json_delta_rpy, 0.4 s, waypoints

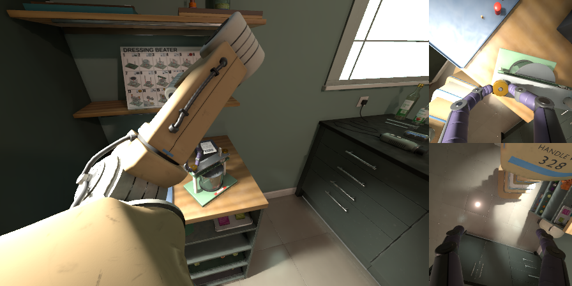R 256 -203 425, 0 0 -100, 0 100 0, 126, tips 0 -74 146, 0 74 147. L 226 543 167, 0 0 -100, 88 48 0, 25, tips 0 22 146, 0 -20 146. Base. Head 61 31. Camera 62 80 568, 42 75 -52, 87 -49 0

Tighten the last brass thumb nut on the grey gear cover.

{"right": {"position": {"x": -0.1, "y": 0.2, "z": -0.1}, "rotation": {"roll": 0.0, "pitch": -0.1, "yaw": 0.0}, "index": {"index_x": 0.0, "index_y": -0.1, "index_z": 0.0}}, "left": {"position": {"x": -0.2, "y": -0.3, "z": 0.0}, "rotation": {"roll": -0.2, "pitch": 0.1, "yaw": -50.5}, "grip": 0.08, "thumb": {"thumb_x": 0.0, "thumb_y": -10.6, "thumb_z": -3.6}, "index": {"index_x": 0.0, "index_y": 16.0, "index_z": -5.0}}, "head": {"pan": 0.0, "tilt": -0.2}}
